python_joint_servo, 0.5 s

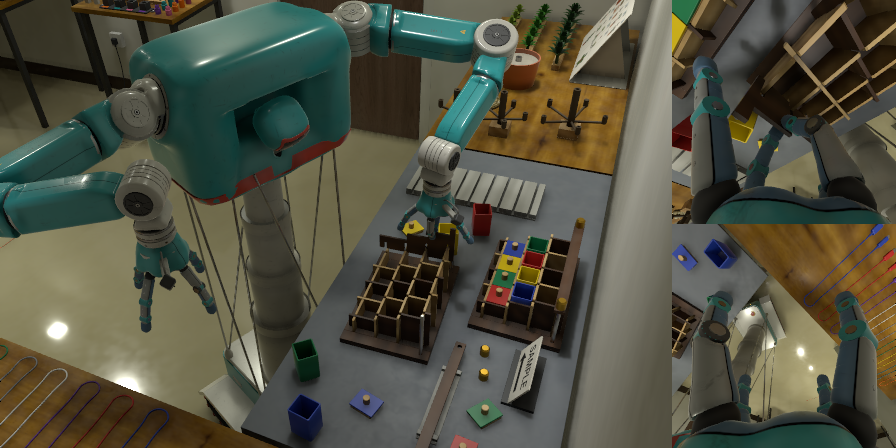R joints 34 86 -23 128 -85 98 26, 328 -384 330, -1 -1 -100, -91 -41 1, 126, tips 0 -73 123, 72 0 123, 0 72 123, -72 0 123. L joints 73 55 -96 115 -105 65 17, 362 217 135, -3 1 -100, 47 -88 -2, 0, tips 0 5 122, 85 0 118, 0 -6 123, -76 0 121. Torso joints 531. Base. Camera 1079 -621 1045, -62 48 -62, 65 76 -5
right.servo_j([0.596, 1.504, -0.402, 2.236, -1.480, 1.715, 0.446])
right.gripper.move(0.126)
right.move_thumb(0.000, -0.073, 0.123)
right.move_index(0.072, 0.000, 0.123)
right.move_middle(0.000, 0.072, 0.123)
right.move_ring(-0.072, 0.000, 0.123)
left.servo_j([1.272, 0.952, -1.683, 2.014, -1.838, 1.129, 0.300])
left.gripper.move(0.000)
left.move_thumb(0.000, 0.005, 0.122)
left.move_index(0.085, 0.000, 0.118)
left.move_middle(0.000, -0.006, 0.123)
left.move_ring(-0.076, 0.000, 0.121)
torso.move(0.531)
base.move(0.000, 0.000, 0.000)

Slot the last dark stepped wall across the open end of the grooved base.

left.servo_j([1.248, 0.936, -1.692, 1.989, -1.862, 1.114, 0.299])
left.move_thumb(0.000, -0.022, 0.098)
left.move_index(0.086, 0.000, 0.117)
left.move_middle(0.000, 0.031, 0.082)
left.move_ring(-0.076, 0.000, 0.122)
